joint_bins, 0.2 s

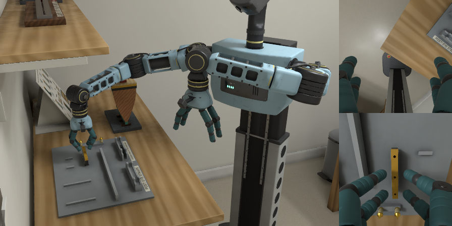R joints 60 68 -66 71 -99 82 -146, 489 -508 82, 0 0 -100, 83 -55 0, 24, tips 19 -20 131, 19 20 131, -19 20 131, -19 -20 131. L joints 104 18 -85 84 -78 101 -23, 474 29 311, 0 0 -100, 0 -100 0, 112, tips 19 66 131, 19 -66 131, -19 -66 131, -19 66 131. Torso joints 763. Base. Camera 1321 580 822, -72 -56 -41, -61 79 -1

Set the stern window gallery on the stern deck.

125 127 127 126 128 124 127 56 128 128 128 128 128 128 128 128 128 128 128 128 128 128 128 128 128 128 128 255 128 128 128 128 128 128 128 128 128 128 128 128 128 128 128 128
